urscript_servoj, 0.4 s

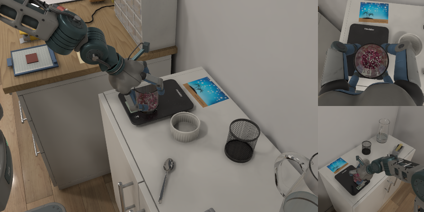R joints -61 81 15 117 -16 16 117, 610 67 82, 57 7 -82, -49 -77 -40, 77, tips 0 -47 157, 48 0 157, 0 49 157, -48 0 157. Torso joints 503. Camera 344 -627 709, 30 67 -68, 92 -40 1
servoj([-1.0669, 1.4177, 0.2549, 2.0476, -0.2721, 0.2760, 2.0366])
rq_move(133)
set_thumb([0.000, -0.047, 0.157])
set_index([0.048, 0.000, 0.157])
set_middle([0.000, 0.049, 0.157])
set_ring([-0.048, 0.000, 0.157])
set_torso([0.503])

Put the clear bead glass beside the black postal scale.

servoj([-1.0678, 1.4198, 0.2522, 2.0493, -0.2740, 0.2756, 2.0363])
rq_move(102)
set_thumb([0.000, -0.060, 0.158])
set_index([0.056, 0.000, 0.158])
set_middle([0.000, 0.057, 0.158])
set_ring([-0.056, 0.000, 0.158])
